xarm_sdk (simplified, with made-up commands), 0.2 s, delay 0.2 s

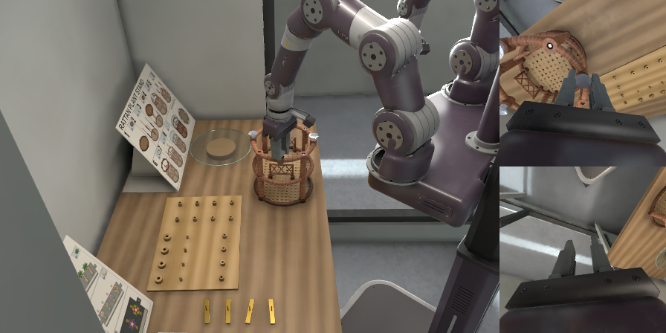R 290 -274 309, 0 0 -100, 34 94 0, 29. L 417 155 214, 0 0 -100, -2 100 0, 26. Base. Camera -238 949 1010, 54 -55 -63, -74 -67 -5
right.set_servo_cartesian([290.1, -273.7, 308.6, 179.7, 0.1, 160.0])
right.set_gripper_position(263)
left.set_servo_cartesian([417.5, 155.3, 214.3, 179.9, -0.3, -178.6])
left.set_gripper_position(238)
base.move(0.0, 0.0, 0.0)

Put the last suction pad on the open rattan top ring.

right.set_servo_cartesian([292.6, -266.1, 306.8, 179.8, 0.1, 160.0])
left.set_servo_cartesian([417.8, 155.4, 214.5, 180.1, -0.1, -178.6])
left.set_gripper_position(383)
